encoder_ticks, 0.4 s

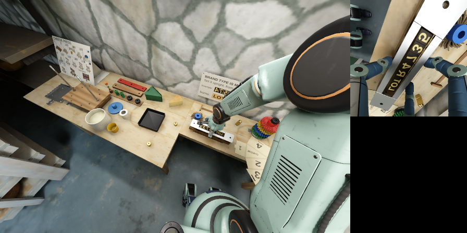R joints -10 22 128 -24 14 49, 394 52 80, 16 -5 -99, 94 -28 17, 60, tips 0 -41 147, 33 19 146, -30 19 146. Torso joints 281. Base. Camera 41 221 717, 53 9 -84, 16 -99 0
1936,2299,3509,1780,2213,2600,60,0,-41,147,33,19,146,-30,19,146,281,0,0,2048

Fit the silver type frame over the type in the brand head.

1940,2306,3500,1788,2214,2589,45,0,-22,142,31,8,144,-27,6,143,281,0,0,2048
